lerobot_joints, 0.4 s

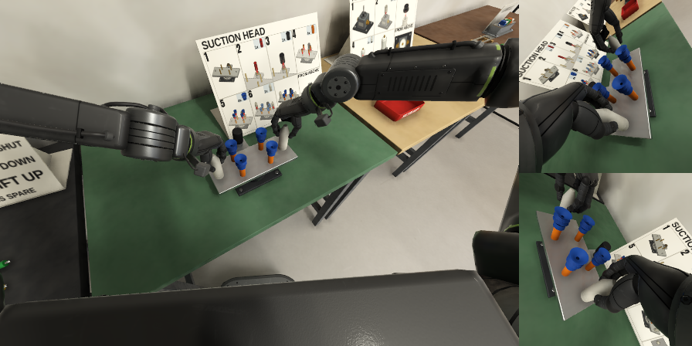R joints 111 45 -120 109 102 -36 -4, 503 -102 120, 0 -2 -100, 49 87 -2, 20, tips 13 25 104, 20 59 105, 5 56 105, -8 34 51, -17 33 46. L joints 122 44 -127 137 56 -49 77, 410 86 122, -1 1 -100, -86 51 2, 20, tips 15 -24 104, 20 -55 105, 5 -58 105, -8 -34 52, -17 -33 46. Torso joints 703. Base. Camera 123 -4 510, 54 -4 -84, -7 -100 0
{"right_j1.pos": 111.5, "right_j2.pos": 45.2, "right_j3.pos": -120.0, "right_j4.pos": 108.9, "right_j5.pos": 101.9, "right_j6.pos": -35.9, "right_j7.pos": -3.7, "right_grip.pos": 25, "right_thumb_x.pos": 13.2, "right_thumb_y.pos": 24.9, "right_thumb_z.pos": 103.8, "right_index_x.pos": 20.4, "right_index_y.pos": 58.6, "right_index_z.pos": 105.2, "right_middle_x.pos": 5.0, "right_middle_y.pos": 56.5, "right_middle_z.pos": 104.8, "right_ring_x.pos": -8.2, "right_ring_y.pos": 33.7, "right_ring_z.pos": 50.8, "right_little_x.pos": -17.4, "right_little_y.pos": 33.1, "right_little_z.pos": 46.3, "left_j1.pos": 121.7, "left_j2.pos": 43.6, "left_j3.pos": -126.9, "left_j4.pos": 137.5, "left_j5.pos": 56.3, "left_j6.pos": -49.1, "left_j7.pos": 76.8, "left_grip.pos": 24, "left_thumb_x.pos": 14.6, "left_thumb_y.pos": -24.3, "left_thumb_z.pos": 104.3, "left_index_x.pos": 19.9, "left_index_y.pos": -55.4, "left_index_z.pos": 105.4, "left_middle_x.pos": 5.4, "left_middle_y.pos": -57.6, "left_middle_z.pos": 105.3, "left_ring_x.pos": -8.0, "left_ring_y.pos": -33.5, "left_ring_z.pos": 51.6, "left_little_x.pos": -17.3, "left_little_y.pos": -33.0, "left_little_z.pos": 46.4, "t1.pos": 703.2, "forward.pos": 0.0, "left.pos": 0.0, "turn_left.pos": 0.0}

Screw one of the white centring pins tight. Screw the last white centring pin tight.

{"right_j1.pos": 113.1, "right_j2.pos": 41.6, "right_j3.pos": -119.7, "right_j4.pos": 120.3, "right_j5.pos": 60.4, "right_j6.pos": -52.8, "right_j7.pos": 73.4, "right_grip.pos": 6, "right_thumb_x.pos": 14.2, "right_thumb_y.pos": 36.0, "right_thumb_z.pos": 100.6, "right_index_x.pos": 19.0, "right_index_y.pos": 51.1, "right_index_z.pos": 103.7, "right_middle_x.pos": 4.8, "right_middle_y.pos": 51.0, "right_middle_z.pos": 103.0, "right_ring_x.pos": -8.2, "right_ring_y.pos": 34.2, "right_ring_z.pos": 48.5, "right_little_x.pos": -17.4, "right_little_y.pos": 33.1, "right_little_z.pos": 44.3, "left_j1.pos": 117.8, "left_j2.pos": 49.8, "left_j3.pos": -125.1, "left_j4.pos": 125.4, "left_j5.pos": 101.7, "left_j6.pos": -33.0, "left_j7.pos": -7.3, "left_grip.pos": 6, "left_thumb_x.pos": 11.7, "left_thumb_y.pos": -31.4, "left_thumb_z.pos": 102.1, "left_index_x.pos": 18.9, "left_index_y.pos": -49.9, "left_index_z.pos": 103.9, "left_middle_x.pos": 5.4, "left_middle_y.pos": -51.2, "left_middle_z.pos": 103.3, "left_ring_x.pos": -8.0, "left_ring_y.pos": -33.4, "left_ring_z.pos": 48.6, "left_little_x.pos": -17.6, "left_little_y.pos": -34.0, "left_little_z.pos": 43.4, "t1.pos": 702.7, "forward.pos": 0.1, "left.pos": 0.0, "turn_left.pos": 0.0}
